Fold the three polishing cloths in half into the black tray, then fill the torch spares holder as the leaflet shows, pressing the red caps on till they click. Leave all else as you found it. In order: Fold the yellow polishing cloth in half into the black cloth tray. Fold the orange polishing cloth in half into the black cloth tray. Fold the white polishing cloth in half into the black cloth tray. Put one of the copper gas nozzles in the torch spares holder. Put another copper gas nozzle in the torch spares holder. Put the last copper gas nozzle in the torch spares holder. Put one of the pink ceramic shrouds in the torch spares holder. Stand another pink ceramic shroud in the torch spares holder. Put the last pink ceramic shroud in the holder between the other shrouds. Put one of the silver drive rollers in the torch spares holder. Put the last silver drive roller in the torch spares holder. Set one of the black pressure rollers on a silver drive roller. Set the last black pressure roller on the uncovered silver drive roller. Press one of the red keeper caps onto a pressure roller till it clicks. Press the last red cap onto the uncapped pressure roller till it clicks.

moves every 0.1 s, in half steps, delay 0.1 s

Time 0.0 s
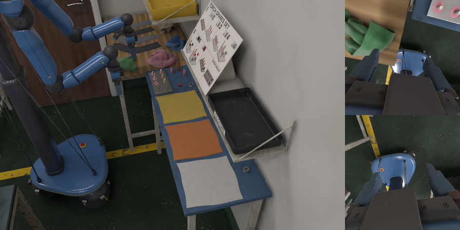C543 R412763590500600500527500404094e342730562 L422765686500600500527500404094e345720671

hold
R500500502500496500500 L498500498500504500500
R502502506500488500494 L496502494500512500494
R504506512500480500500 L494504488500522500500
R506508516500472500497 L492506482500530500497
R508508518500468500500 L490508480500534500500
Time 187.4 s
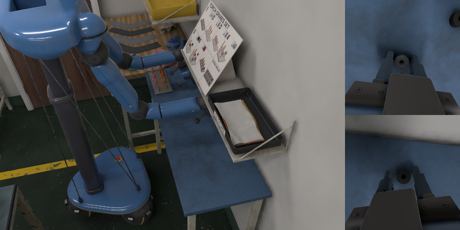C543 R552799553543587526551500414043e448749528 L518799644534594501501500400037e419744632

R500498500500500500496 L500500500500500500496
hold
R500498500500500500496 L500498500500500500496
hold
R500500498500500500496 L500500500500500500496
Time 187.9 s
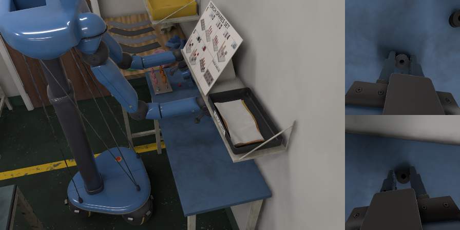C543 R552799553543587526551500414031e448749528 L518799643534594501501500400030e419744631

L500500500500500498505
R500500500500500500496
L498500500500500500500
R500500500500500500496
R500500500500500500505
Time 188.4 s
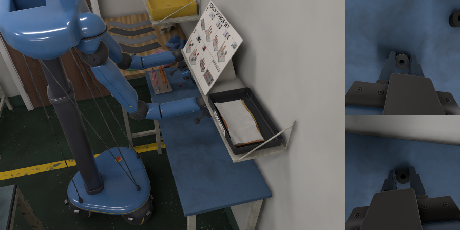C543 R552799553543587526551500414029e448749528 L518799643535594501501500400029e418744631

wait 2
R492492498 L496484500
R480486494 L490470498
R458484492498498500500 L480462494
R440488493498496500500 L466460490
R432490497500494500500 L456464488
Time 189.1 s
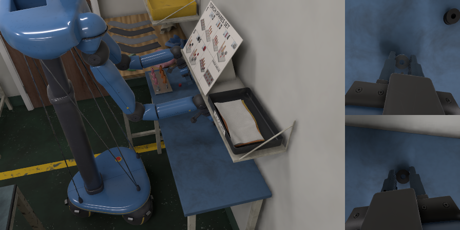C543 R546796552543587525552499414029e443750528 L515793643535594501501500400029e416746631

R430488503502490500500 L452472489498500502500
R432484509500486500500 L454478488
R436482515500484500500 L454480488
R436480521500484500500 L454484486
R434480525500482500500 L454488486
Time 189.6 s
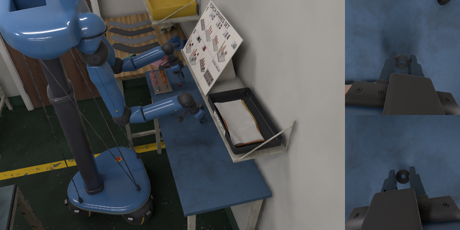C543 R527792554540587530561499421029e427754526 L502786639534594500501500400029e406750629

R434482527500482500500 L454492488
R436482527500484502500 L454496488
R438484529500484502500 L456498488
R438486531500482500500 L458500490
R438486535502482500500 L462500490
